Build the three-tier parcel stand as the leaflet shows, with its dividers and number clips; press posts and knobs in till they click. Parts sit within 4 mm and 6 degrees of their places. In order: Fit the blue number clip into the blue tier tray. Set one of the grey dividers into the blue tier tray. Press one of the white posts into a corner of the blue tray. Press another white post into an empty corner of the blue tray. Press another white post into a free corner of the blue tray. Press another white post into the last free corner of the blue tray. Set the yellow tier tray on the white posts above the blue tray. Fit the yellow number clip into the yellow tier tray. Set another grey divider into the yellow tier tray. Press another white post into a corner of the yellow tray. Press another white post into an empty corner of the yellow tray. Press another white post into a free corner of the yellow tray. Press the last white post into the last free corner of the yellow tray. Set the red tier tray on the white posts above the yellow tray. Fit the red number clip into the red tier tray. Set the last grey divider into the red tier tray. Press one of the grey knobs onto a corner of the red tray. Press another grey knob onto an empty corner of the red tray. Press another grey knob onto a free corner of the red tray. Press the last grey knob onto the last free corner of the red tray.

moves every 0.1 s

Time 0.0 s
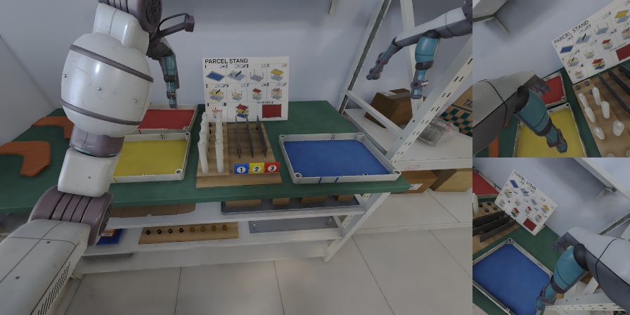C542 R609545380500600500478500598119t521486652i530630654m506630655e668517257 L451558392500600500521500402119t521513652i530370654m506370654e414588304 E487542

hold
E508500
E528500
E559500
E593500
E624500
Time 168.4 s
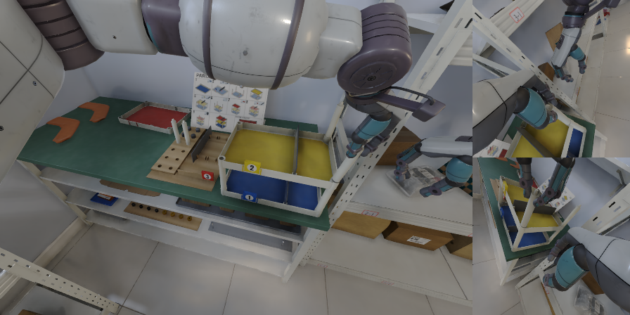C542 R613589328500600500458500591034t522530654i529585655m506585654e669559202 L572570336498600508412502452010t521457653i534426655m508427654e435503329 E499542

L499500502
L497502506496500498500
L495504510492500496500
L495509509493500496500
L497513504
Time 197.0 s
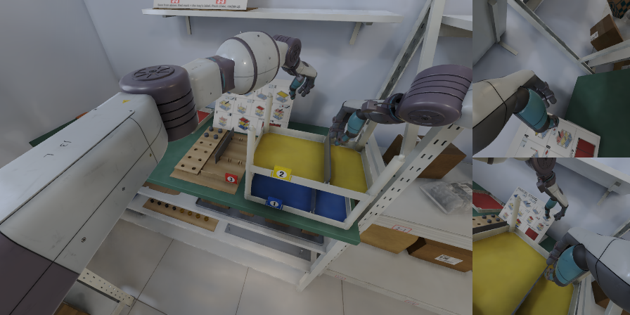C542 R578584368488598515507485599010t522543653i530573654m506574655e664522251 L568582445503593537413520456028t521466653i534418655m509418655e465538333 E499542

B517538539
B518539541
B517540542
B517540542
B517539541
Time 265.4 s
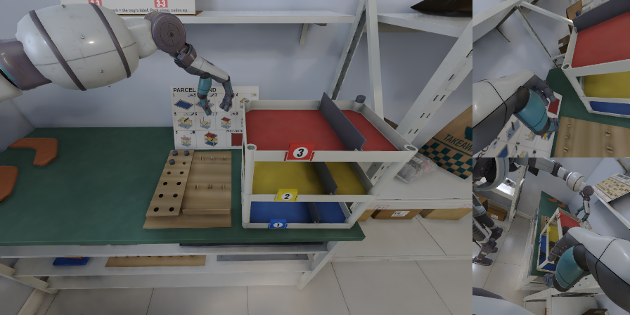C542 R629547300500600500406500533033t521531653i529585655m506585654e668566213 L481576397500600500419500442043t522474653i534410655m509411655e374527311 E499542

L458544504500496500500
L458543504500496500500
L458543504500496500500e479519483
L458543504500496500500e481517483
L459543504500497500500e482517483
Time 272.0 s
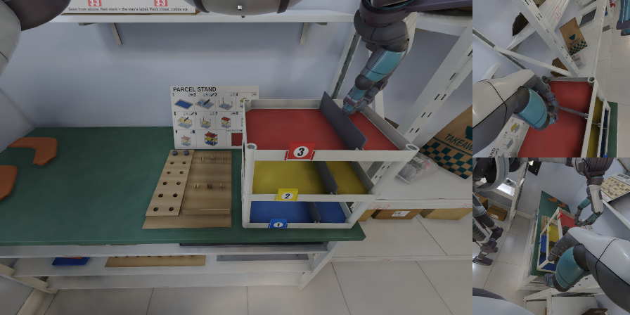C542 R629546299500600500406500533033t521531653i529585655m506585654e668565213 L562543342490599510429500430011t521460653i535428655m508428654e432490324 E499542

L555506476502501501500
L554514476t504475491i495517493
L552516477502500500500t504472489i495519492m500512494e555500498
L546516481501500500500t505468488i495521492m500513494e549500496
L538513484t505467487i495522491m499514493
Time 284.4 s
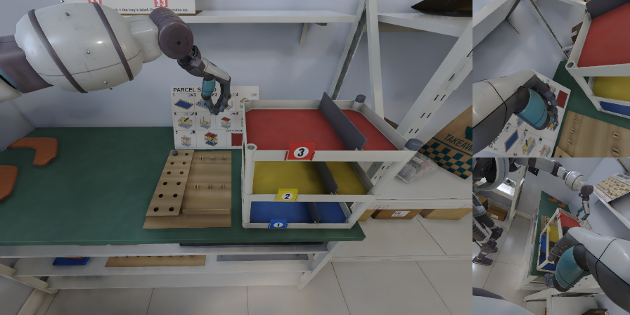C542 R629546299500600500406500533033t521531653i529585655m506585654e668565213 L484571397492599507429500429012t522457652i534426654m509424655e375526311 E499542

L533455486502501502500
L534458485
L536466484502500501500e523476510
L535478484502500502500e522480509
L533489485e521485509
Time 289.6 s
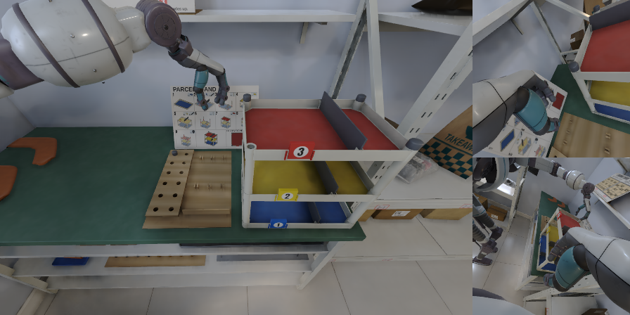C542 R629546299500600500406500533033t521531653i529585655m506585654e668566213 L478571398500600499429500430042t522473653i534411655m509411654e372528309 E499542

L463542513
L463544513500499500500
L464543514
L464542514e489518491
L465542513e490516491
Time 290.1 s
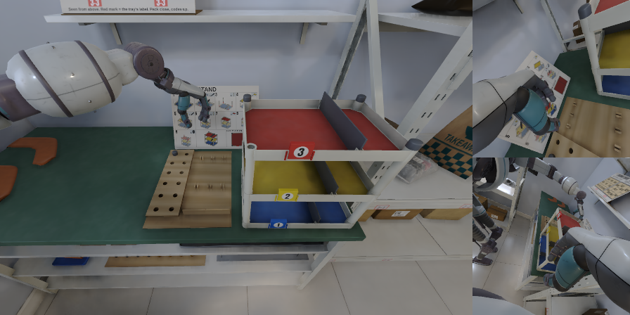C542 R629546299500600500406500533033t521531653i529585655m506585654e668565213 L460592405500600499429500429042t522473653i534411655m509411654e365540304 E499542

L464542513
L464542513
L464542514501499500500
L464542513
L464542513e496516494
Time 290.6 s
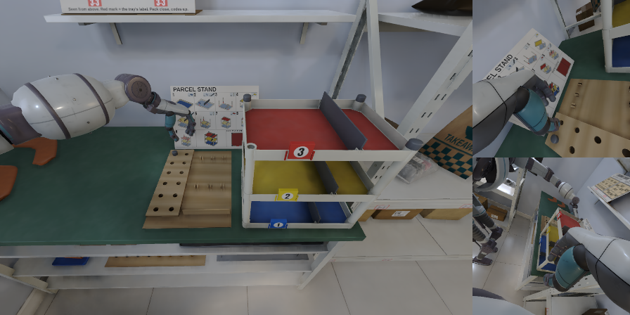C542 R629546299500600500406500533033t521531653i529585655m506585654e668565213 L442613411500600500430500429042t522473653i534411655m509411654e361550300 E499542

L465541513
L468538512
L473533510
L480524507500499501500
L486516505
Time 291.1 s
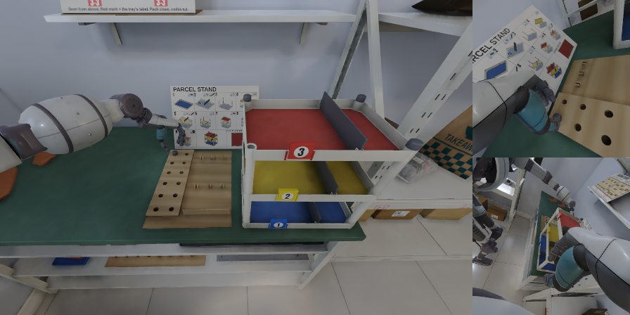C542 R629546299500600500406500533033t521531653i529585655m506585654e669565213 L429628416500600500430500429042t522473653i534411655m509411654e362558298 E499542

L492509503
hold
hold
hold
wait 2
L499505500t500497500i500504500m500503500
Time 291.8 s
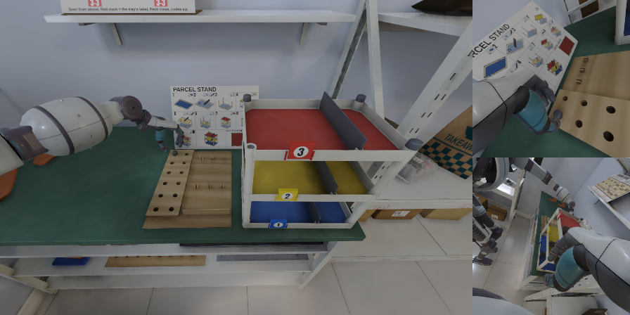C542 R629546299500600500406500533033t521531653i529585655m506585654e668565213 L427631417500600500430500428042t522473653i534411655m509411654e362559299 E499542

L499511500t500495500i500506500m500505500
L499518500i500506500e502506501
L499520501501501500500t500496500i500506500m500505500e502506501
L500517501t500496500i500506500m500505500
L500512500i500506500m500505500
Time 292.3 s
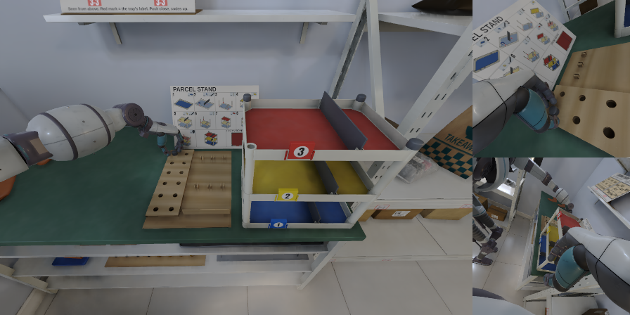C542 R629546299500600500406500533033t521531653i529585655m506585654e668565213 L427637417499600500430500429029t522468653i534419655m509417654e363561299 E499542

Lt500496500i500506500m500505500
Lt499496500i500506500m500505500
Lt499496500i500507500m500505500
L500502500t500496500i499501499m500505500
Lt500501500i499500499m500505500
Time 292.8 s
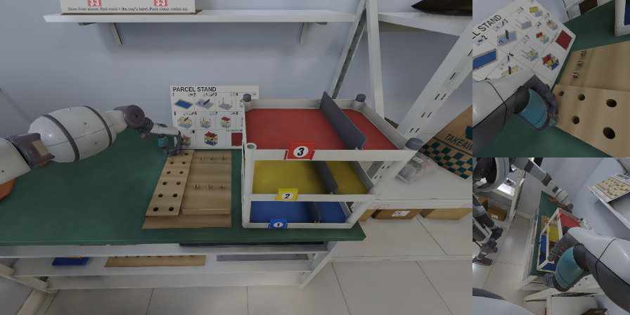C542 R629546299500600500406500533033t521531653i529585655m506585654e668565213 L427639417500600501430500429016t521463653i534426655m509426655e363562299 E499542

L499501500t501494498i499507498m500502499
L499497500t502481494i498514496m500507496
L500492499t503468489i497519494m499513493
L503481497t503473491i497515495m499511495
L508472492t503476492i497514495m500509495
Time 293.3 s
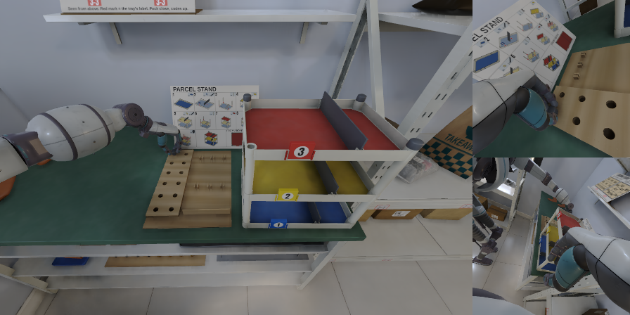C542 R629546299500600500406500533033t521531653i529585655m506585654e669565213 L427636416500600500430500429012t520460653i535428655m508427654e362561298 E499542

L518464481e488480491
L527462471501500501500e485477488
L532461466t504476492i496515494m499511495e486477489
L533463465501500501500t504472490i496517493m499513494
L533462465501500501500t505469488i496519492m499514493
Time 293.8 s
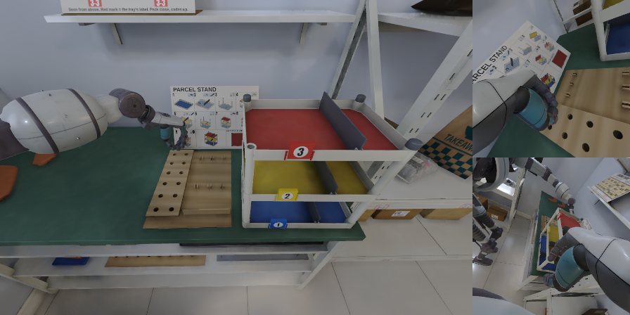C542 R629546299500600500406500533033t521531653i529585655m506585654e668565213 L439618404498600503430500429012t520460653i534428655m509427654e355551293 E499542

L534462465501501501500t505467487i496520492m499515493
L533462465501501502500
L533462465e497481498
L533462465500500501500e498480499
L533462465500500501500
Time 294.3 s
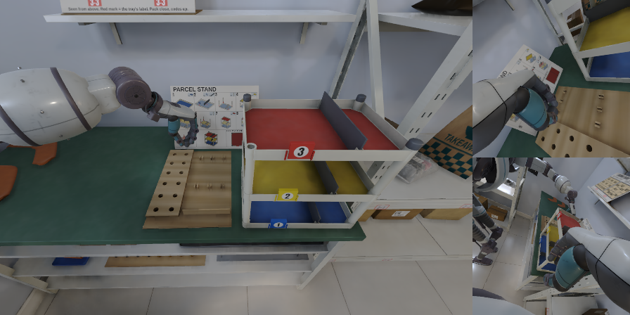C542 R629546299500600500406500533033t521531653i529585655m506585654e669565213 L454600387496600505430500429012t520460653i535428655m509427654e353542291 E499542

L533462465501500501500
L533461465501501501500
L533462465501501501500
L533462465e508478508
L533462465500500502500
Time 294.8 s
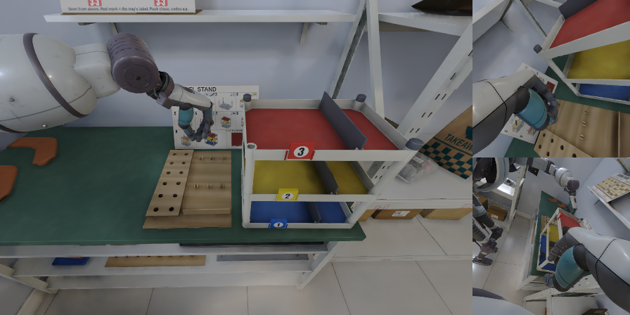C542 R629546299500600500406500533033t521531653i529585655m506585654e669565213 L472580368494599508429501429012t520460653i535428655m509427654e355534293 E499542

L533461466501500502500t506468487
L534463465
L534462465501501501500
L533462465501501501500e521470515
L533463465501500502500
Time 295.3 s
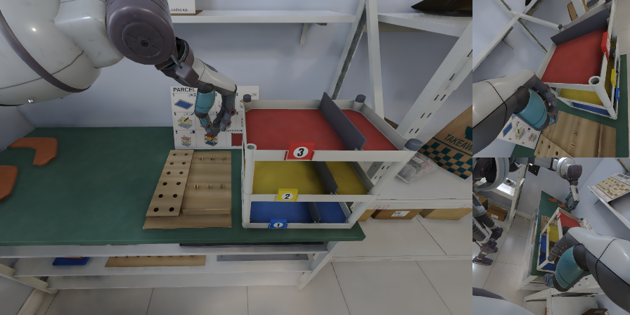C542 R629546299500600500406500533033t521531653i529585655m506585654e669565213 L488560351491599510429501430012t520459652i535428655m509427654e363522300 E499542

L535471463501500502500
L537480461
L535491464501501501500e527479517
L529497469
L521501477500500501500
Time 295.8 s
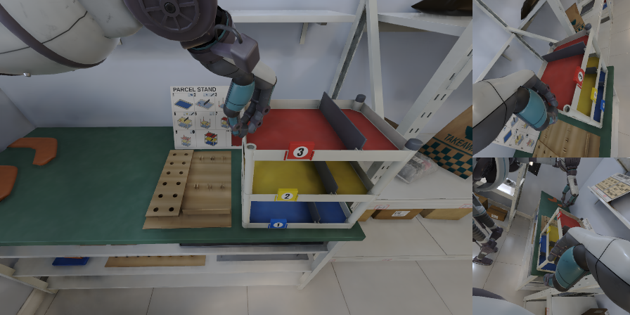C542 R629546299500600500406500533033t521531653i529585655m506585654e668565213 L504551333488599513428501430012t520459652i535428655m509427654e376509308 E499542

L514501485500500501500
L507500493
Lt506474491i496517493m499513494
L500500500t506478493i496515494m499511495
hold
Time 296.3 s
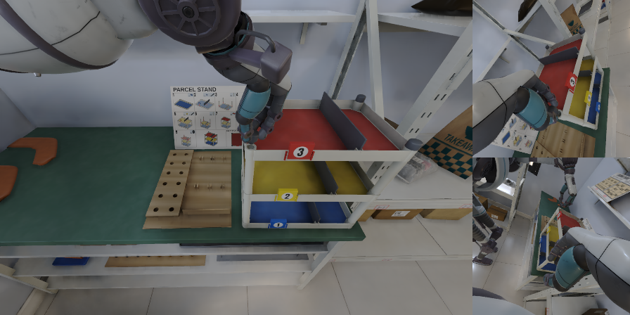C542 R629546299500600500406500533033t521531653i529585655m506585654e668565213 L508552329487598513428500430012t521460653i534427655m508427654e381507310 E499542

Li497516494m500510495
hold
hold
L499505501
L499510503499500499500
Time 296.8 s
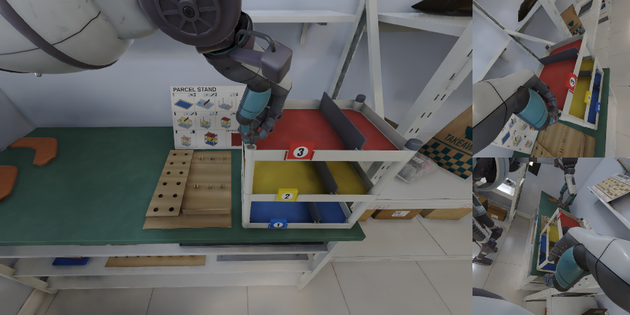C542 R629546299500600500406500533033t521531653i529585655m506585654e668565213 L508552329488598513428500430012t523461653i535428655m509428654e380508311 E499542

L499511503
L500508501
L502504498t503477492m499509496
L503503498t503475491i496516494m499510495
L500503501497500497500t502477492m499509496
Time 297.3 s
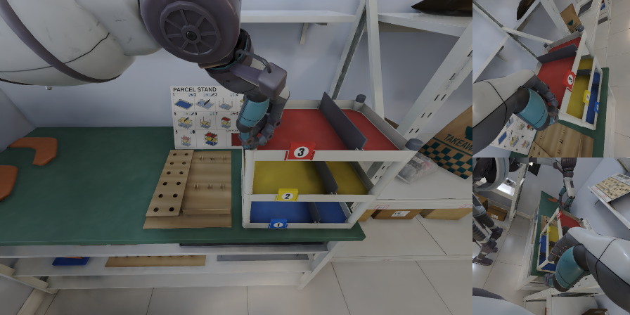C542 R629546299500600500406500533033t521531653i529585655m506585654e668565213 L509556329488599512428500430012t522460653i535428655m509428654e380510311 E499542

L497504503494500494500
L496504504495500494500t503475492
Lt503476492
Lt504474491i496517494m500510495
Lt504470489i496519493m500512494
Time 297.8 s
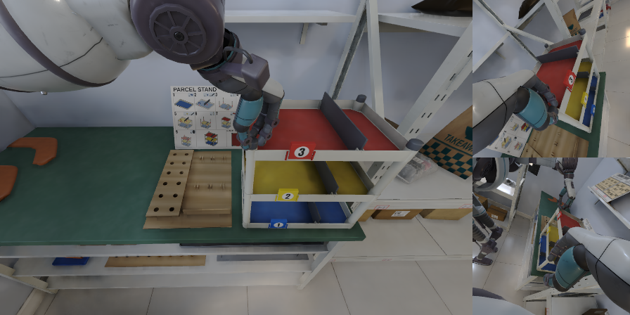C542 R629546299500600500406500533033t521531653i529585655m506585654e669565213 L508557330495600506428501430012t522460653i534428655m508428654e377515310 E499542

Lt504471490
Lt503477492i497515494m499509496
Lt504474491i496517494m499510495
Lt503477492i496515494m499509496
hold
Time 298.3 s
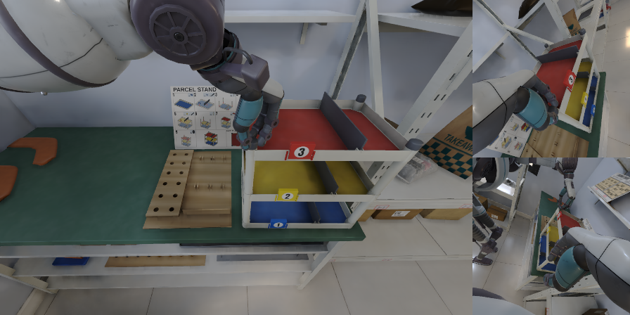C542 R629546299500600500406500533033t521531653i529585655m506585654e669565213 L508557330495600506428501430012t522460653i535428655m508428654e377515310 E499542

L499502501497500498500
L498503503494500495500e490509496
L497508503494500494500t504476492
L498514502t504472490i496517493m500510495
L499518501t505469488i496519492m500512494
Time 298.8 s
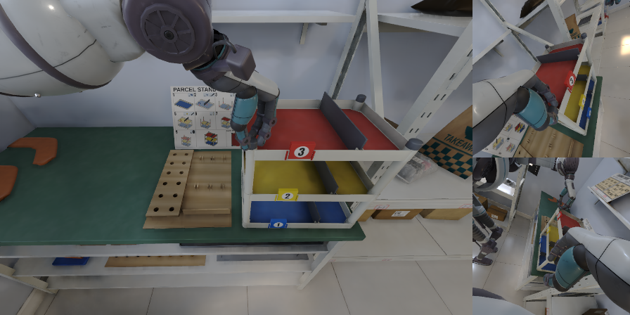C542 R629546299500600500406500533033t521531653i529585655m506585654e669565213 L508557330501600500428501430012t521460653i534428655m508428653e373518309 E499542

L500521501499500501500t504467487m500513494
L500522501m499513494
Li495518493
hold
hold
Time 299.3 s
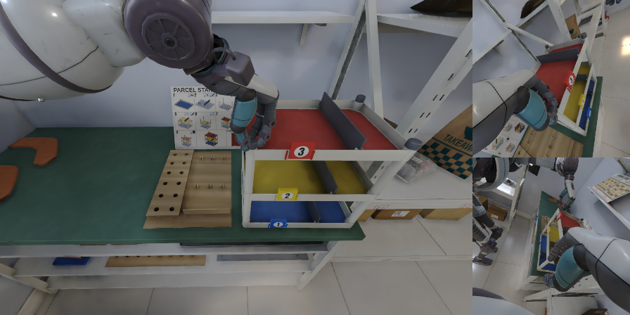C542 R629546300500600500406500533033t521531653i529585655m506585654e669566214 L508558330501600501429502430011t520460652i534428655m507428653e373519309 E499542

L500510502t504470489i496517494m500512495
L499502502t502486496i498508498m500505498e502496500
L500501502t500501500i500501500m500500499
Li500500499
L500500501t500500499m500499500
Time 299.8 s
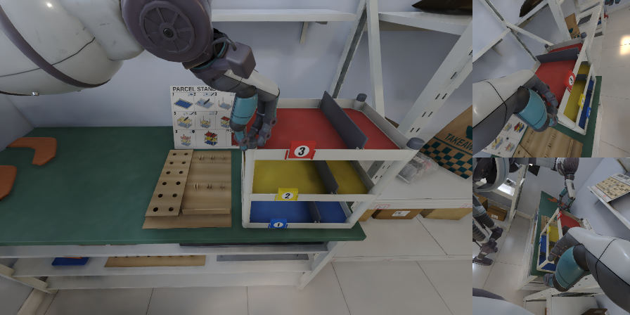C542 R629546299500600500406500533033t521531653i529585655m506585654e668565213 L508557330500600500428500430015t520463653i535427655m507428653e373517308 E499542

L499498501t500500499i500499500m500499501
L499490501t500501500i500498500m500497500
L498482501t501505500i499494499m500493500
L491476505t501509501i500487499m501489501
L481476509t501510501i499486500m501488502
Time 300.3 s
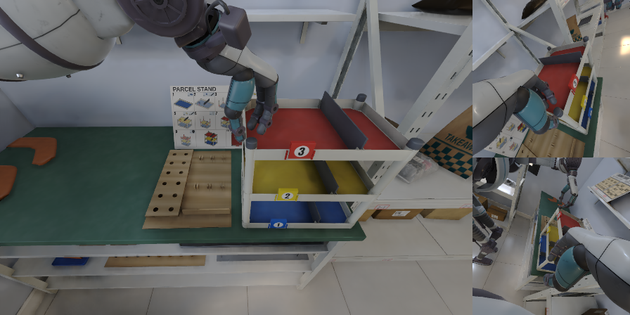C542 R629546299500600500406500533033t521531653i529585655m506585654e668565213 L506551330500600500428500430027t521468652i534420654m507420653e372515307 E499542

L472478514t500511501i499488500m501488501e480497482
L467480517t500511500i499490500m501488500e478499480
L466482518t500510500i500491500m501490500e478501480
L467482518t500505500e481500481
L470484516
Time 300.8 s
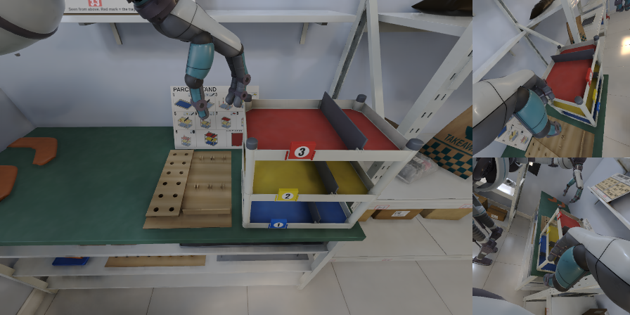C542 R629546299500600500406500533033t521531653i529585655m506585654e669565213 L490541340501600500428500430060t521483653i534402654m509403655e362515298 E499542

L475486513m500499500
L482490509
L488494507
L494498504
hold
